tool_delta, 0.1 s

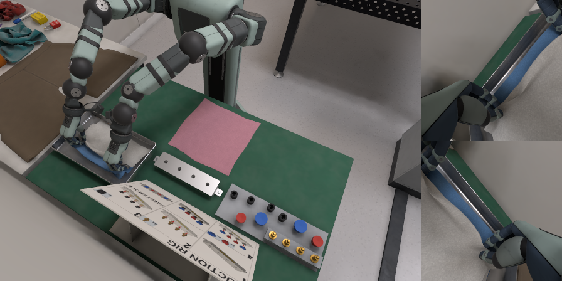R -480 775 476, 2 100 1, -49 2 -87, 1, tips 13 31 105, 18 44 105, 3 44 106, -10 38 102. L -324 772 383, 0 100 0, 49 0 87, 1, tips 12 -33 105, 18 -47 105, 3 -46 105, -10 -42 102. Base. Camera 802, -1 85 52, 100 1 0

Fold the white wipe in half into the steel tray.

R500511501500500500499t500503499i500498499m500499499r500500500 L500489501500500500499t500498499i500502500m500501499r500500500 B500500500
